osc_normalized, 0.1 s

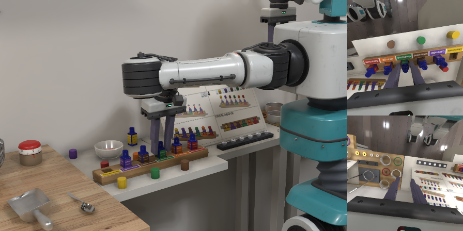R 450 -190 262, 0 0 -100, 0 100 0, 38. L 389 341 43, 18 0 -98, -2 100 0, 34. Base. Camera -768 1040 554, 80 -52 -29, -55 -84 -2

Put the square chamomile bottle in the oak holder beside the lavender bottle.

[0.000, 0.000, 0.000, 0.000, 0.000, 0.000, 0.41, 0.026, -0.002, 0.070, -0.001, 0.001, -0.028, 0.47, 0.000, 0.000, 0.000]
